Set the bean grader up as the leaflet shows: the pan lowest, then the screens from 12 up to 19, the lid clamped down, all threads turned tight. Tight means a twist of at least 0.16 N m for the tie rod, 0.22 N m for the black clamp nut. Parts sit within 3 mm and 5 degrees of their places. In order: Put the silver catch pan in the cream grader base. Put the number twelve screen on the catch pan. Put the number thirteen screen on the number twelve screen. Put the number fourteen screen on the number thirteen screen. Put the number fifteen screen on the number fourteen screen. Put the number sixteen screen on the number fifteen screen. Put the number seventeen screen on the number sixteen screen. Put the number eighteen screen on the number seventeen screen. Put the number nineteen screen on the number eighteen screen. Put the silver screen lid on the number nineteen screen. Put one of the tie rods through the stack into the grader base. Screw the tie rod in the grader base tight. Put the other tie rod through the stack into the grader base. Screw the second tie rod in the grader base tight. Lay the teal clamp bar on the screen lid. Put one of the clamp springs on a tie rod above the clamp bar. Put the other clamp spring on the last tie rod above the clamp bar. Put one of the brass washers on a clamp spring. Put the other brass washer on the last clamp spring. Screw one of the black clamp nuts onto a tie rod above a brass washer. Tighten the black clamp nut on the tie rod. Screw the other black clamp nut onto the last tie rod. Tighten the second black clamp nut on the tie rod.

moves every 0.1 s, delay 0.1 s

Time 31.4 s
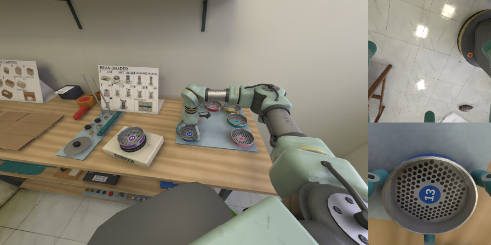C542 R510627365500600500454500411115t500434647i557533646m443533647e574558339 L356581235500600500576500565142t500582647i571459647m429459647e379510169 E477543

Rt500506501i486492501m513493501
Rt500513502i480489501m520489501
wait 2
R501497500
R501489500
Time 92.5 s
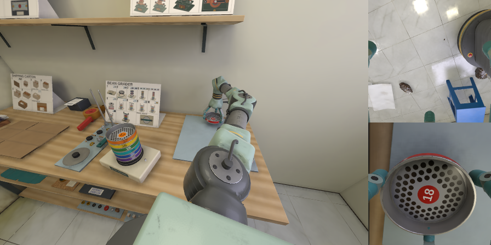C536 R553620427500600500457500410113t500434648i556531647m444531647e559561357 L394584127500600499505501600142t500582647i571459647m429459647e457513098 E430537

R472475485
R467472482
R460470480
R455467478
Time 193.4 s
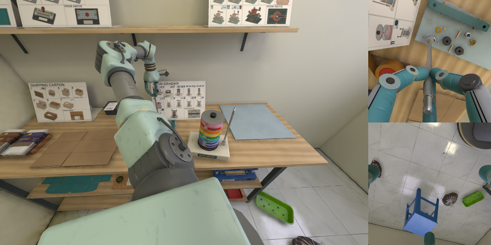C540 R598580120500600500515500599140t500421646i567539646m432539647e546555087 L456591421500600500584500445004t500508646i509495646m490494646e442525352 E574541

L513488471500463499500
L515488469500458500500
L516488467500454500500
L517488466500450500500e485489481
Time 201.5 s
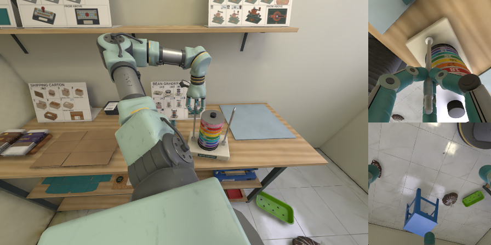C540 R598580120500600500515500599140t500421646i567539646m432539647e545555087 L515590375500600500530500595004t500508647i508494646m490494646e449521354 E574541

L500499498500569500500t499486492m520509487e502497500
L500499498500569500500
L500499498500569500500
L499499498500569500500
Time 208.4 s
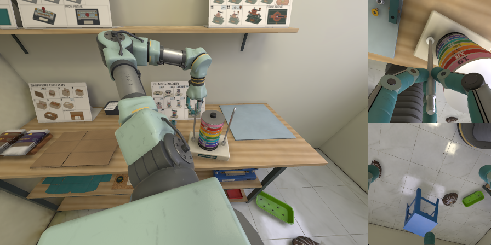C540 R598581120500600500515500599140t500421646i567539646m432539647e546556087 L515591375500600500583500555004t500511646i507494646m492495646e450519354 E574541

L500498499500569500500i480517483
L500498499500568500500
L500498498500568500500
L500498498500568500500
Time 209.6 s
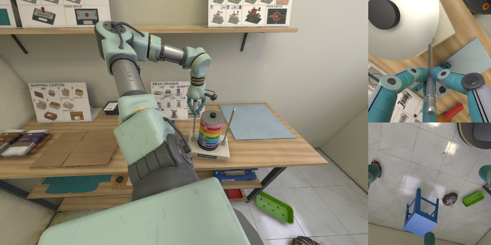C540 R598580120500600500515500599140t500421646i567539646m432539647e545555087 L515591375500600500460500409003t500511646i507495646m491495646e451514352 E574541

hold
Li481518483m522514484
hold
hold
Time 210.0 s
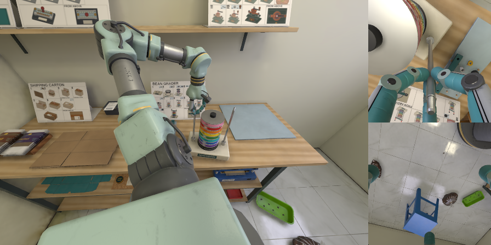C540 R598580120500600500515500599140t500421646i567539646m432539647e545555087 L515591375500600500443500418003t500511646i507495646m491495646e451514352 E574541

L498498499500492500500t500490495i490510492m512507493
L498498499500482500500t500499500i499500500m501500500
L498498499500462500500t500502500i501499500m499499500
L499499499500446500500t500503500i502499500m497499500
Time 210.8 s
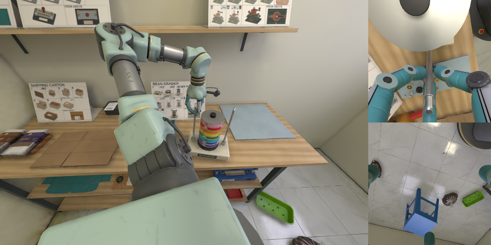C540 R598581120500600500515500599140t500421646i567539646m432539647e545555087 L515591375500600500542500409014t500516646i511493646m487492646e451516353 E574541

L499499500500432499500
L499499500500432499500i502499500e497507502
L499499499500432499500m499500500
L499499499500431500500
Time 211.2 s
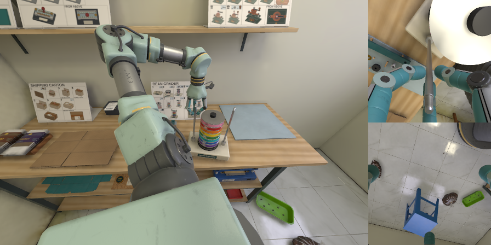C540 R598581120500600500515500599140t500421646i567539646m432539647e545555087 L515591375500600500596500472015t500516646i513492646m486492646e450517353 E574541

L499499500500431500500i501500501
L499499500500431500500e499507503
L499499500500431500500
L499499499500432500500
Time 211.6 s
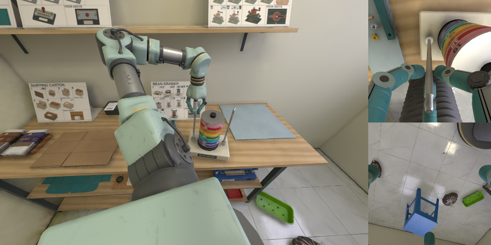C540 R598581120500600500515500599140t500421646i567539646m432539647e545556087 L515591375500600500589500546017t500516646i514492647m486492646e449519354 E574541

L498499500500432500500
L499499499500432500500
L499499500500431500500e499509503
L499499499500431500500
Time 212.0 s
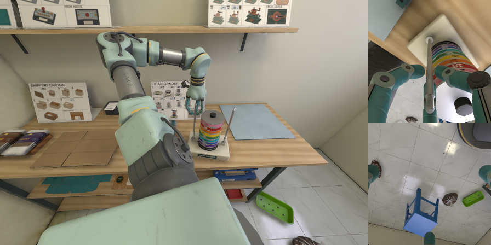C540 R598581120500600500515500599140t500421646i567539646m432539647e545556087 L515591375500600500513500599017t500516646i514492647m486492646e449521355 E574541

L499499500500431500500
L499499500500431500500
L499499500500432500500
L499499499500432500500e499511504
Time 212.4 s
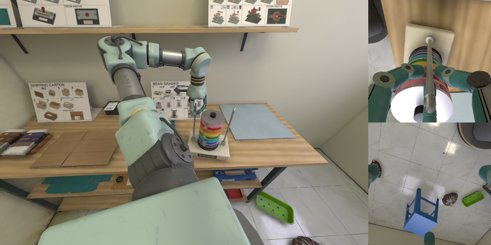C540 R598580120500600500515500599140t500421646i567539646m432539647e545555087 L515591375500600500433500574017t500516646i514492647m486492646e448524355 E574541

L499499499500432500500
L499499500500431500500
L499499500500431500500
L499499500500435500500
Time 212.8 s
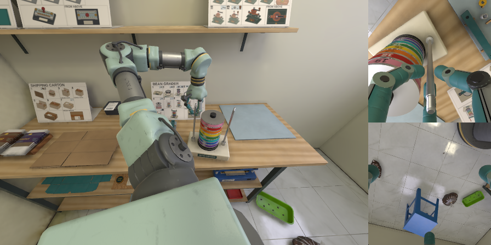C540 R598581120500600500515500599140t500421646i567539646m432539647e545555087 L515591375500600500400500508017t500516646i514492647m486492646e448527356 E574541

L499499499500455499500
hold
hold
hold
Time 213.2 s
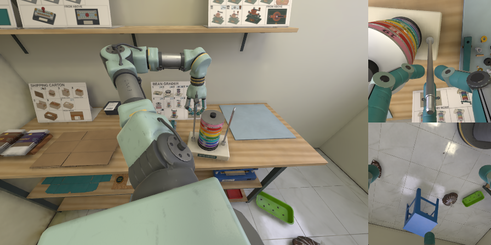C540 R598581120500600500515500599140t500421646i567539646m432539647e545556087 L515591375500600500409500459017t500516646i514492647m486492646e447529357 E574541

L499499500500500500500
L499499500500501500500t500497501i496502500m503501501
L499499500500509500500t500496501i495503500m504502501
L499499500500520500500t500496500i495503499m504502500
L499499500500538500500t500494500i495503500m505503500e501498500
L499499499500554500500t500494500i495503500m505503500
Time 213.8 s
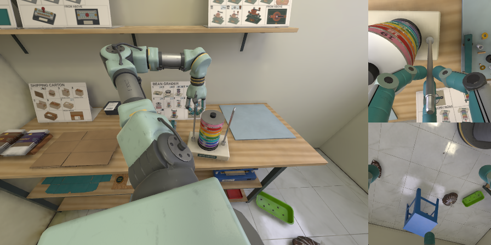C540 R598581120500600500515500599140t500421646i567539646m432539647e545556087 L515591375500600500405500468009t500513647i510494647m489493647e447528357 E574541

L499499499500564500500t500499499i499501499m501501499
L499499500500568500500t500492495i490506493m510505493
L499500500500568500500t500485491i482512486m520509486
L499499500500568500500t500480488i477515482m526512482e502493498
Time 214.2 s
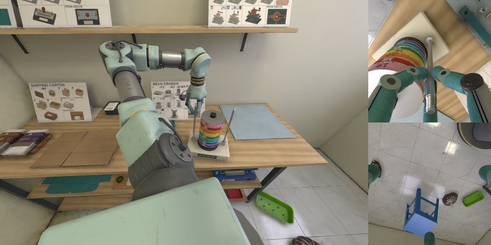C540 R598581120500600500515500599140t500421646i567539646m432539647e545555087 L515591375500600500413500549005t500511647i508494647m489496647e448525356 E574541

L499498500501568500500i478515483
L500498500500569500500t500482489i479516483m525510483
L500498499500569500500
L500498499500569500500e501494499
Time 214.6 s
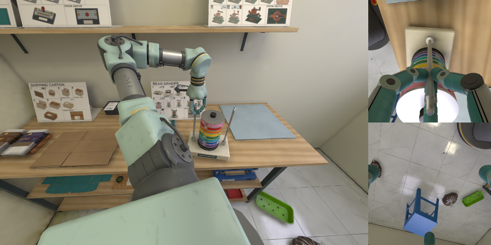C540 R598580120500600500515500599140t500421646i567539646m432539647e545555087 L515591375499600500481500598004t500510646i507494646m490496646e449522355 E574541

L499498499500569499500
L499498499500568499500
L499498499500568500500
L500498499500568500500
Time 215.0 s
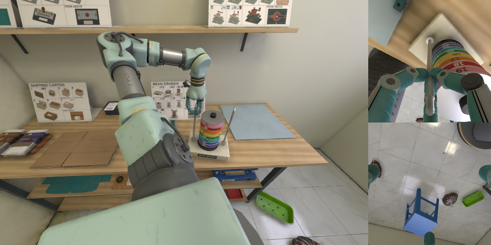C540 R598581120500600500515500599140t500421646i567539646m432539647e545555087 L515592375500600500553500585004t500510646i507494646m490496646e449520354 E574541

L500498499500569500500i479517482m525509483e502496499
L499498499500569500500
L499498498500569500500
L499498498500568500500
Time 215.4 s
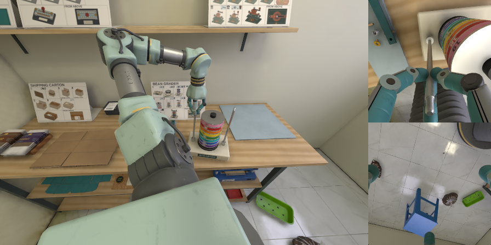C540 R598580120500600500515500599140t500421646i567539646m432539647e545555087 L515592375500600500600500504004t500510646i507494646m490496646e450517353 E574541

L499498499500568500500e501497499
L499498499500568500500
L499498499500569500500i480518482m525508483
L499498499500569500500
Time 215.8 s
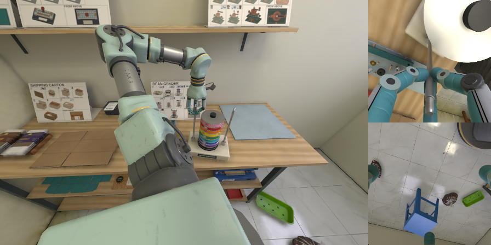C540 R598580120500600500515500599140t500421646i567539646m432539647e545555087 L515592375500600500569500427004t500510646i507494646m490496646e450516353 E574541

L499498499500569500500
L499498499500568500500e501499500
L499498499500568500500
L499498499500565500500
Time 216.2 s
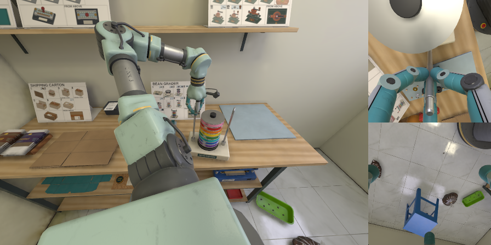C540 R598580120500600500515500599140t500421646i567539646m432539647e545555087 L515592375500600500500500400004t500510646i508495646m490496646e451515352 E574541

L499498499500545500500
L499498499500522500500
Lt499485491i482516485m523505486
Lt499488493i486514489m520503489
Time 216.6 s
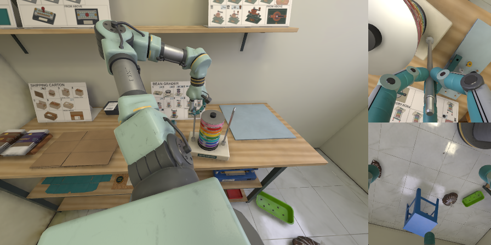C540 R598580120500600500515500599140t500421646i567539646m432539647e545555087 L515592375500600500443500418004t500510646i508495646m490496646e451514352 E574541

hold
L499498499500499500500t500490495i489510492m514505493
L499498499500492500500t500497499i496504498m505502498
L499498499500482500500t500501500i500499500m499501500
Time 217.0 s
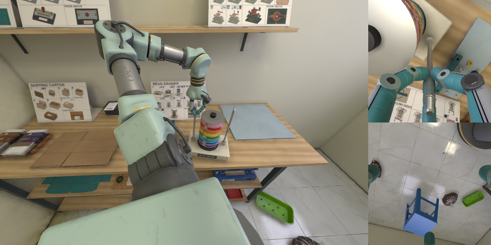C540 R598580120500600500515500599140t500421646i567539646m432539647e545555087 L515592375500600500444500417005t500510646i509495646m491494646e451514352 E574541

L499498499500464500500t500502500i501498500m498500500
L499498499500447500500t500503499i502498499m497500499e499504502
L499499500500436500500t500503499i502498499m496500499
L498499500500432500500
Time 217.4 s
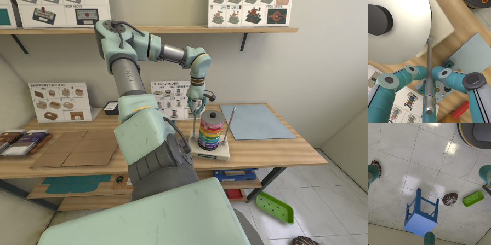C540 R598581120500600500515500599140t500421646i567539646m432539647e545555087 L515591375500600500489500401010t500513646i511494646m488493646e451515353 E574541

L498500500500431500500i502498500m498499500
L499499500500431500500t500501500i502499500
L499499500500432499500t500501501e498506502
L499498500500432499500t500501501
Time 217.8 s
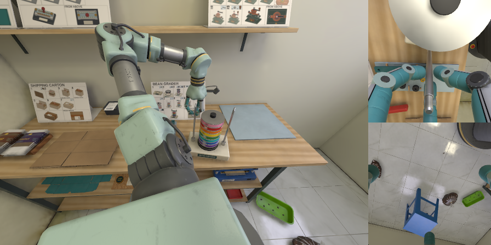C540 R598581120500600500515500599140t500421646i567539646m432539647e545556087 L515592375500600500568500427015t500515646i513492646m486493646e450516353 E574541

L499499499500431500500
L499499499500431500500t500501500e499506502
L499499500500431500500
L499499500500432500500
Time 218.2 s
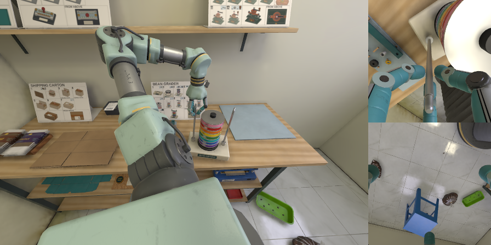C540 R598581120500600500515500599140t500421646i567539646m432539647e545556087 L515591375500600500600500504016t500516647i514492646m486493646e449518354 E574541

L499499500500432500500
L499499499500432500500e499507503
L499499499500431500500
L499499499500431500500
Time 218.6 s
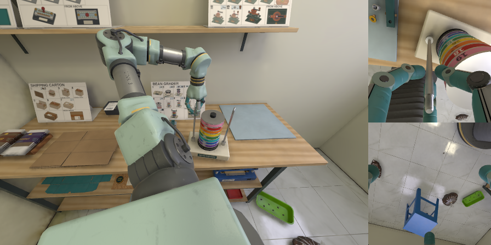C540 R598581120500600500515500599140t500421646i567539646m432539647e545555087 L515591375500600500570500571016t500517647i514492646m486493646e449519354 E574541

L499499500500431500500
L499499500500432500500e499509503
L499499500500432500500
L499499499500432500500
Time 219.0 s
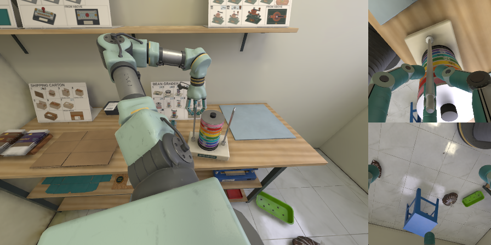C540 R598581120500600500515500599140t500421646i567539646m432539647e545556087 L515591375500600500481500598016t500517647i514492646m486493646e448523355 E574541

L499499500500431500500
L499499500500431500500
L499499500500431500500e499509503
L499499500500432500500
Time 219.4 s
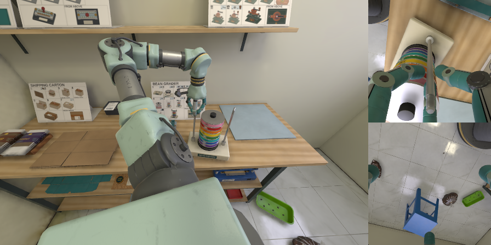C540 R598580120500600500515500599140t500421646i567539646m432539647e545555087 L515591375500600500419500558016t500517647i514492646m486493646e448524356 E574541

L499499499500432500500
L499499499500435500500
L498499499500455500500e499508502
L499499500500478499500
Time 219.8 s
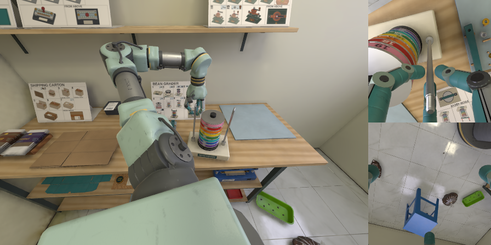C540 R598580120500600500515500599140t500421646i567539646m432539647e545555087 L515591375500600500403500478016t500517647i514492646m486493646e448527356 E574541

hold
L499499500
hold
hold
hold
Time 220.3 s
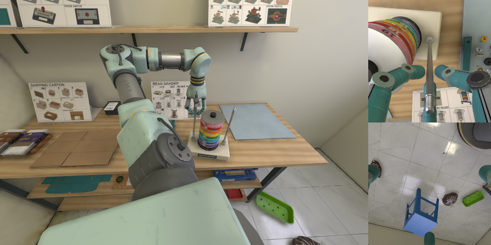C540 R598580120500600500515500599140t500421646i567539646m432539647e545555087 L515591375500600500409500459016t500517647i514492646m486493646e447529357 E574541

hold
hold
L499500500
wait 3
L499498500500509500500t500496500i497502500m503501500
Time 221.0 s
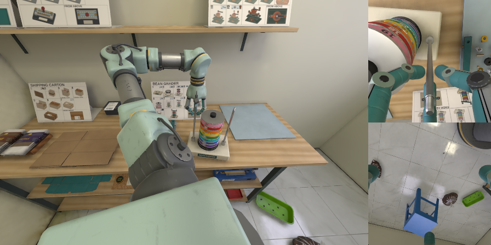C540 R598580120500600500515500599140t500421646i567539646m432539647e545555087 L515591375500600500409500459016t500517647i514492646m486493646e447529357 E574541

L499498500500520500500t500495500
L499499500500538500500t500495500i497502500m504502500
L499499499500554500500t500495500i496502500m504502500
L499499499500564500500t500499500
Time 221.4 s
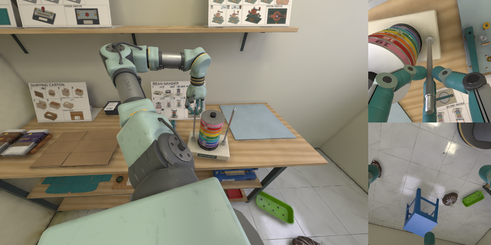C540 R598580120500600500515500599140t500421646i567539646m432539647e545555087 L515591375500600500401500489009t500512647i511494646m489494646e447528356 E574541

L499499500500568500500i498501500m500499500e502493499
L499499500500568500500t500492496i492505495m509504495
L499499500500568500500t500485492i485511489m517509489
L499499500501568500500t500480488i479514483m523513483
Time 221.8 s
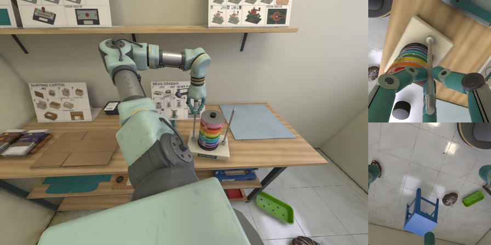C540 R598581120500600500515500599140t500421646i567539646m432539647e545555087 L515592375500600500426500567006t500511647i508493646m490495646e448525356 E574541

L499499500500569500500i480515484m522512484
L499498500500569500500e501495499
L499498500500568500500i481516485
L499498499500568500500
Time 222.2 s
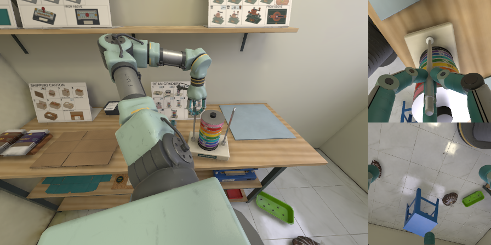C540 R598581120500600500515500599140t500421646i567539646m432539647e545556087 L515592375500600500513500599004t500510646i507493645m491496645e449522355 E574541

L499498499500568500500
L499498499500569500500
L499498500500569499500e501496498
L499498500500568499500i482517485m522511485
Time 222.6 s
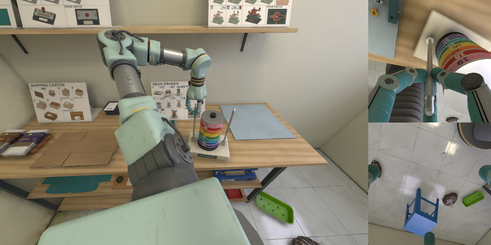C540 R598581120500600500515500599140t500421646i567539646m432539647e545556087 L515592375500600500584500555004t500510646i507493645m491496645e450519354 E574541

L499498500500568500500
L499498499500568500500
L499498499500569500500
L499498500500568500500e500497499
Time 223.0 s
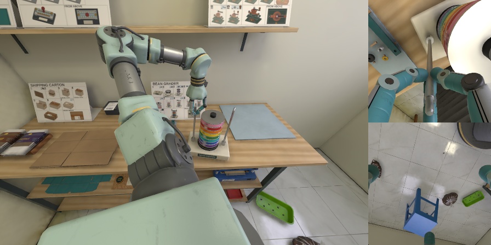C540 R598580120500600500515500599140t500421646i567539646m432539647e545555087 L515592375500600500596500473004t500510646i507493645m491496645e450517353 E574541

L499498500500569500500i482518484
L499498499500568500500
L499498499500568500500
L499498499500568500500
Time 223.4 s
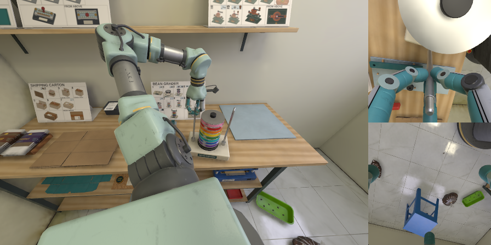C540 R598580120500600500515500599140t500421646i567539646m432539647e545555087 L515592375500600500542500409004t500510646i508494645m491496645e451515353 E574541

L499498500500569500500e501499500
L499498500500569500500
L499498499500565500500i483518484m522510485
L499498499500544500500
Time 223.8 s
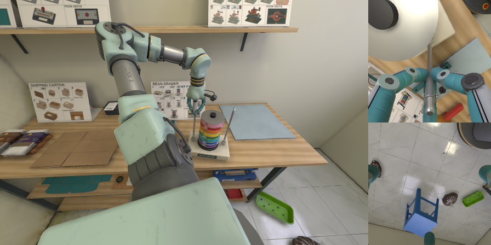C540 R598580120500600500515500599140t500421646i567539646m432539647e545555087 L515592375500600500460500409004t500510646i508494645m491496645e451515353 E574541

L499498499500522500500
hold
hold
hold
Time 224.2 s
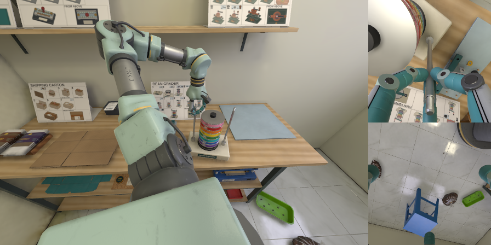C540 R598580120500600500515500599140t500421646i567539646m432539647e545555087 L515592375500600500443500418004t500510646i508494645m491496645e451514352 E574541

Li483519484
hold
hold
L499497499
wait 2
L499497499500492500500t500491495i490509493m511505493
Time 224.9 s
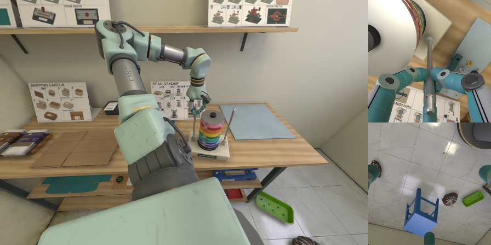C540 R598580120500600500515500599140t500421646i567539646m432539647e545555087 L515592375500600500443500418004t500510646i508494645m492496645e451514352 E574541

L499497499500482500500t500499500i499500500m501500500
L499497499500463500500t500501500i501499500m499499500
L499498499500447500500t500502500i502499500m498499500e498503501
L499498499500436500500t500503499i502499499m497499499
